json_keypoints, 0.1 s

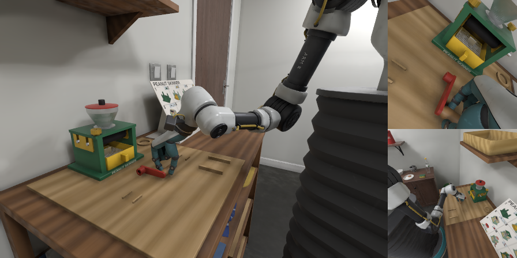R 369 -399 27, -4 6 -100, 50 -87 -7, 7, tips 15 31 124, 16 63 125, 6 44 64, -10 41 57, -21 41 52. Base. Camera 572 45 303, -53 -79 -29, -83 55 2
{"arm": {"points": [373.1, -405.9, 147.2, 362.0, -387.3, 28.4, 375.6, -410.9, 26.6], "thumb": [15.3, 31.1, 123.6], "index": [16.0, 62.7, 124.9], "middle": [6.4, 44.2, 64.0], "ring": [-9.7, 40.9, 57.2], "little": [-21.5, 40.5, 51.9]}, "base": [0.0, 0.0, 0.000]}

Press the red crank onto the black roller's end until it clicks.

{"arm": {"points": [371.7, -404.0, 146.9, 362.3, -388.6, 27.8, 372.3, -405.9, 26.5], "thumb": [16.3, 43.0, 120.0], "index": [17.6, 50.8, 121.3], "middle": [6.4, 44.9, 63.3], "ring": [-10.2, 42.3, 56.0], "little": [-21.5, 41.5, 50.9]}, "base": [0.2, 0.0, 0.000]}
